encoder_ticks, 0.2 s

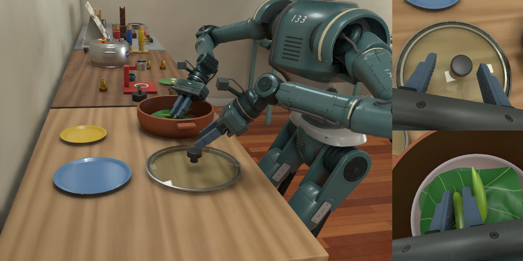R joints 64 55 -91 131 -154 51 57, 425 -94 53, 58 44 -69, 60 -80 -1, 15. L joints 31 73 -48 139 -143 54 45, 420 209 95, 66 -30 -69, -42 -91 0, 60. Torso joints 391. Base. Camera 662 1028 466, -24 -89 -38, -97 24 5
2774,2675,1010,3539,296,2626,2695,15,2400,2879,1497,3626,424,2661,2563,60,391,0,0,2048

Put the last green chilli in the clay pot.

2782,2675,994,3536,287,2618,2705,10,2401,2879,1497,3626,425,2662,2563,60,391,0,0,2048
